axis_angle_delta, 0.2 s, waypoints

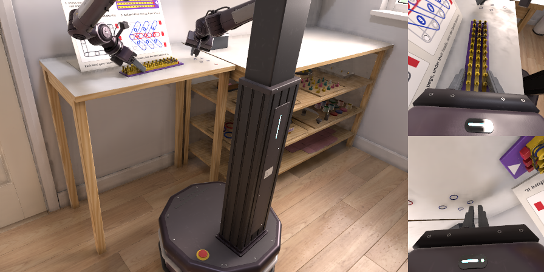R 434 -220 827, 61 -32 -72, 66 71 24, 9. L 434 87 820, 0 -73 -68, -100 0 0, 50. Base. Camera -565 760 1216, 58 -63 -51, -71 -70 7

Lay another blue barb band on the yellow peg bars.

right position: 0.1 0.1 -0.1; rotation: -0.18 0.98 -0.04 0.1; gripper: 1.4
left position: -0.4 0.1 -1.2; rotation: 0.99 0.11 0.05 1.4
